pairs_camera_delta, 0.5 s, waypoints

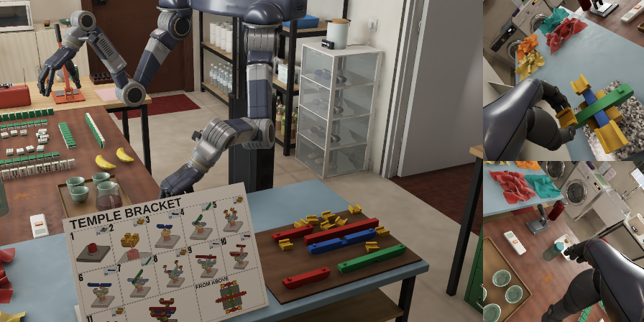R -595 -239 1723, -1 91 42, -68 30 -67, 96, tips 15 -12 123, 21 106 124, 4 106 125, -13 107 122, -28 104 102. L -171 132 1362, -3 91 41, 92 -14 36, 25, tips 15 -26 124, 23 -66 125, 6 -66 125, -10 -42 56, -22 -42 51. Base. Camera 837, 1 -91 -42

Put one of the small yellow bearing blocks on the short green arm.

R: position x=+0 y=+0 z=+0 rotation rx=-0.1 ry=+0.0 rz=+0.0 | L: position x=+1 y=+5 z=+4 rotation rx=+0.6 ry=-0.6 rz=+0.0 grip=-14 thumb thumb_x=+1 thumb_y=-14 thumb_z=-4 index index_x=-1 index_y=+7 index_z=-2 middle middle_x=+0 middle_y=+7 middle_z=-2 ring ring_x=+0 ring_y=+1 ring_z=+0 little little_x=+1 little_y=+2 little_z=+2 | base forward=+0 left=+0 turn_left=+0.0
